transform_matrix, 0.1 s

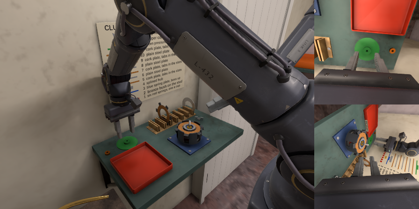R 407 63 126, 37 81 -45, -3 49 87, 16. L 536 349 51, 0 0 -100, -15 99 0, 41. Base. Camera 19 495 408, 79 -43 -43, -49 -87 -4
right matrix: -0.928 -0.034 0.372 0.407 0.308 0.494 0.813 0.063 -0.211 0.869 -0.448 0.126; gripper: 0.016
left matrix: -0.988 -0.152 0.002 0.536 -0.152 0.988 -0.005 0.349 -0.001 -0.005 -1.000 0.051; gripper: 0.041
base: 0.000 0.000 0.000

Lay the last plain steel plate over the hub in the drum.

right matrix: -0.921 -0.057 0.386 0.429 0.266 0.631 0.728 0.054 -0.286 0.773 -0.566 0.136
left matrix: -0.988 -0.152 0.002 0.536 -0.152 0.988 -0.005 0.349 -0.001 -0.005 -1.000 0.050
